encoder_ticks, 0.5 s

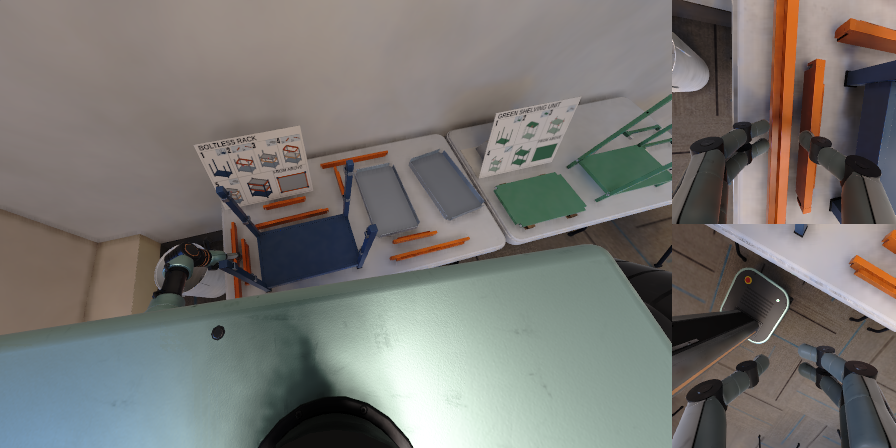R joints -55 10 134 10 -80 60, 125 -243 209, -3 7 -100, 59 -80 -7, 31, tips 0 -25 145, 12 23 146, -12 23 146. L joints 4 21 54 44 -55 72, 415 369 40, 18 -24 -95, 10 -96 26, 31, tips 0 25 145, 12 -24 146, -12 -24 146. Torso joints 931. Base. Camera 111 -9 929, 41 -6 -91, -15 -99 0
1423,2162,3571,2162,1141,2731,31,0,-25,145,12,23,146,-12,23,146,2096,2283,2659,2547,1422,2871,31,0,25,145,12,-24,146,-12,-24,146,931,0,0,2048

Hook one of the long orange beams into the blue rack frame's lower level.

1424,2162,3571,2162,1140,2731,31,0,-25,145,12,24,146,-12,24,146,2124,2272,2589,2552,1456,2834,31,0,25,145,12,-24,146,-12,-24,146,931,0,0,2048
